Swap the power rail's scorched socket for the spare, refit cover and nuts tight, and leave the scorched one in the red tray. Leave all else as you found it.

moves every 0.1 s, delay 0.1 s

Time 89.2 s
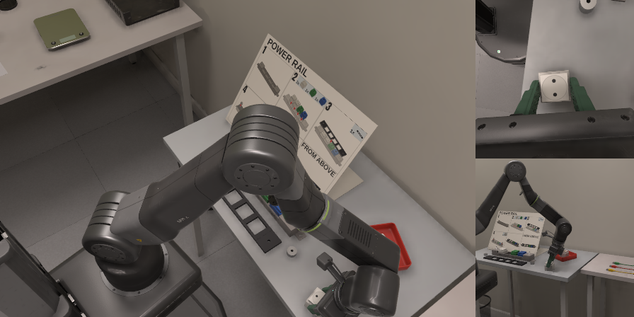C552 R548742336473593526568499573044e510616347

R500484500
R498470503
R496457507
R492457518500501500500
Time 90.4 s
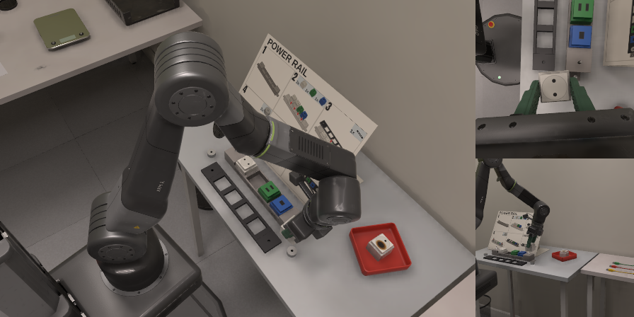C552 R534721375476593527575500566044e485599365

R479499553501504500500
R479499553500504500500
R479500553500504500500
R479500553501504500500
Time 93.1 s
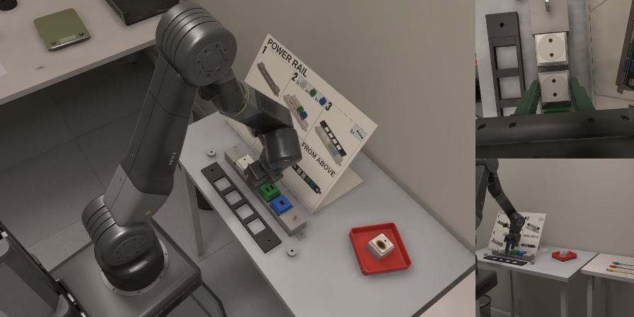C552 R516741422479593531583500556044e485604391

hold
hold
hold
hold
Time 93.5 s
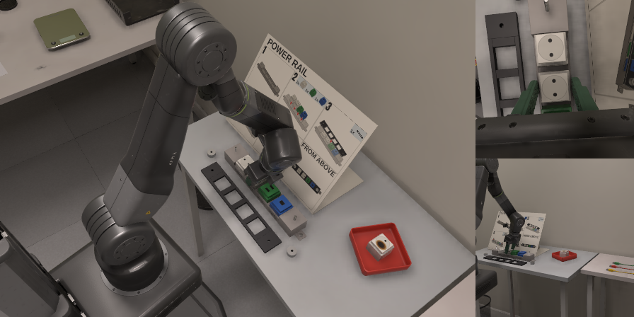C552 R516741422480593531583500556060e485604391

R499494499
R499486499
R496476496
R491468490
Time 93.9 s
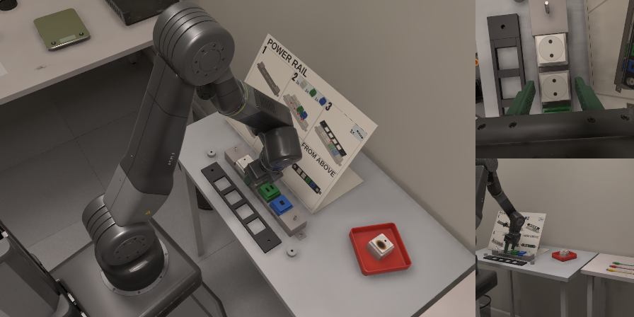C552 R516739422479593531583500555060e483603390

R483472480499500499504
R474487469
R472506467499499500506
R478521472499500500500
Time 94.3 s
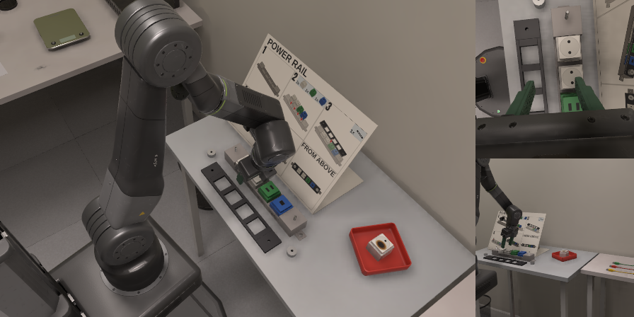C552 R509729414481593530583499556060e471596381

R486527483
R494523492499500500500
R498514497
hold
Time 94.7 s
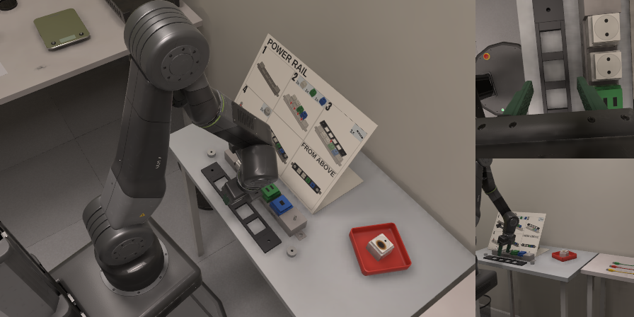C552 R502738405481594529583500556066e476598382

R499501500
hold
hold
R500507500
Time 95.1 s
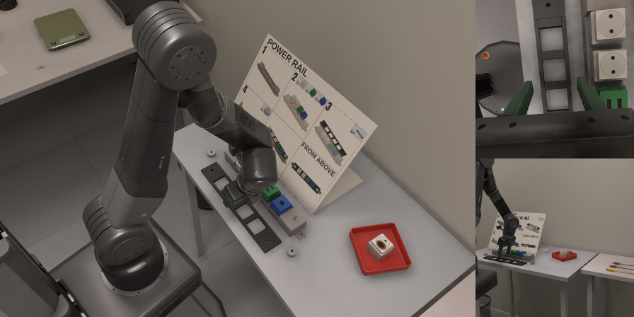C552 R502740405481594529583500556066e478598383

R500515500500499500500
R500518500
R500515500
R499508500
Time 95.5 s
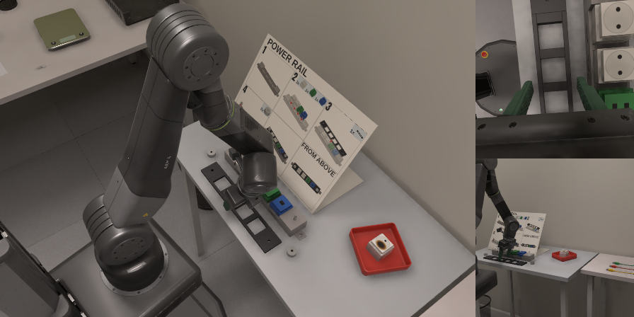C552 R503745405480594529583500556066e483601386

hold
hold
R500500499500500499460
R500500499500500500460
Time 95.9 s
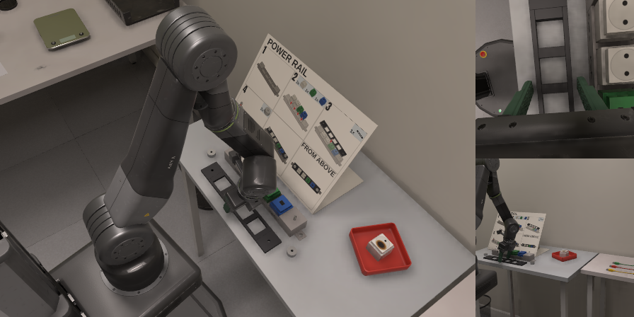C552 R502747405480594529583500556066e485603387

R499499500500500500460
R499499500500500500460
R499500500500500500490
R500500500500500500490
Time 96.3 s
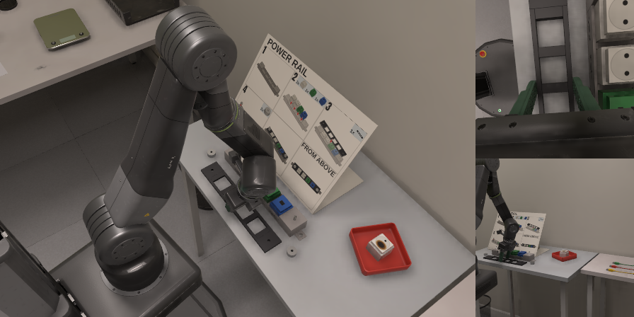C552 R502747405480594529582500557053e485603387

R500498500500500500490
R499489500
R499478499
R499464499
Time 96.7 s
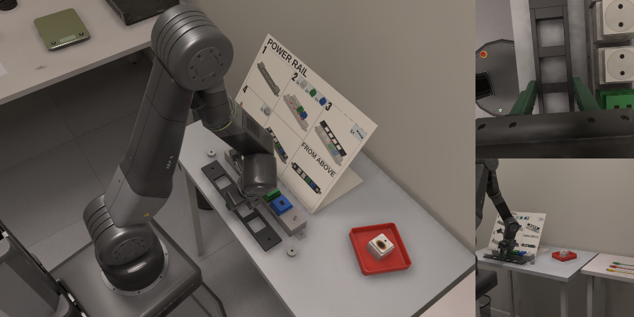C552 R503743405480594529583500556053e481600385

R502455502
R515460511
R529473520
R537489525500501500500
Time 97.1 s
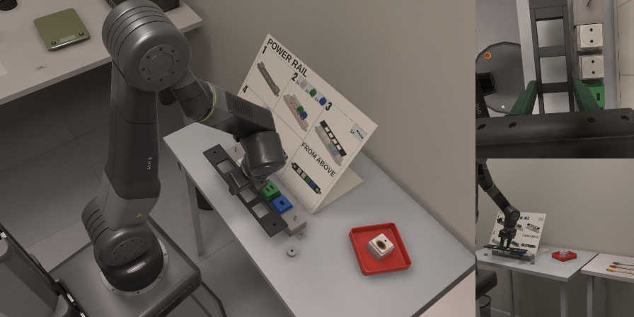C552 R507728408481594529583500556053e469594378

R535502524
R523512516
R509515506
R501510501
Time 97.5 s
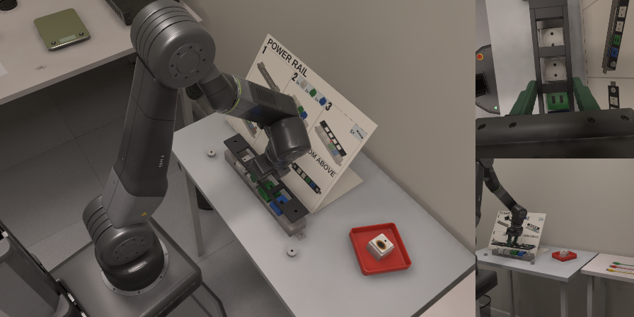C552 R519730417480594529583500556053e479599384

hold
hold
hold
R499500499
R499502499500499500500
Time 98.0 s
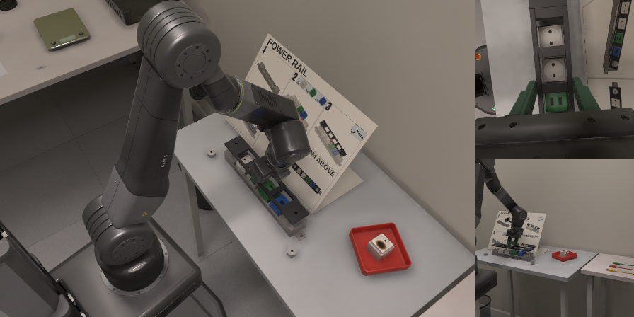C552 R519731417481594529583500556053e479599385

R499505499
R499508499
R499509499
R499509500
